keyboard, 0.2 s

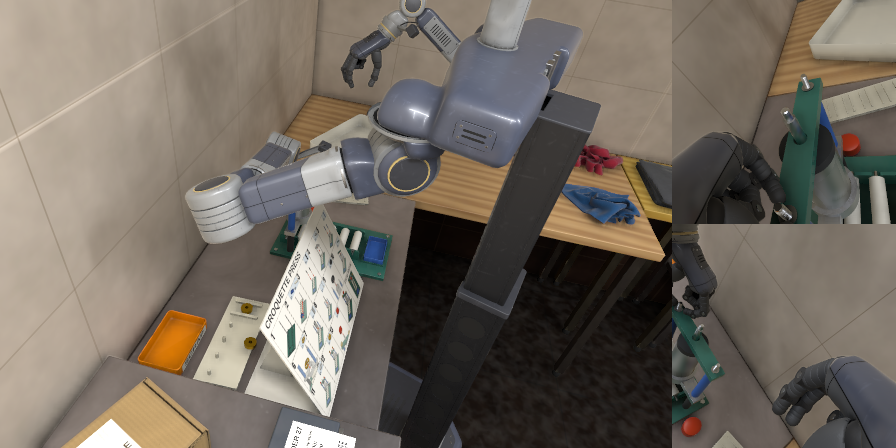R 124 506 1254, 0 100 0, -97 0 -23, 42, tips 15 18 125, 24 76 125, 7 75 125, -10 41 66, -22 39 59. L -41 722 1001, 20 98 6, 29 0 -96, 7, tips 17 -31 106, 18 -62 108, 7 -44 67, -10 -42 59, -21 -41 54. Base. Camera 1744, 7 63 77, 99 -10 0

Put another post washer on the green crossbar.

L> a1 r8 s1 z4 thumb 0 3 0 index 0 -5 0 middle 0 0 2 ring 0 0 1
